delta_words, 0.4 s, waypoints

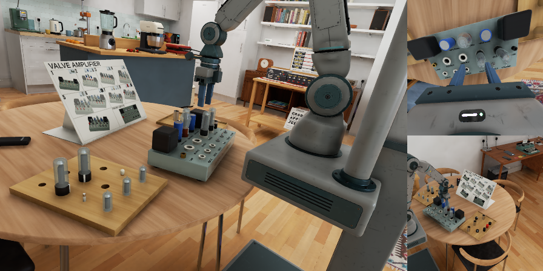R 29 201 865, 0 100 0, 46 0 89, 47. Base. Camera 1128, 5 35 93, 99 -13 0

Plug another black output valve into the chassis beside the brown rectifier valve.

R left 114 down 2 near 110 cw 14 B500500500
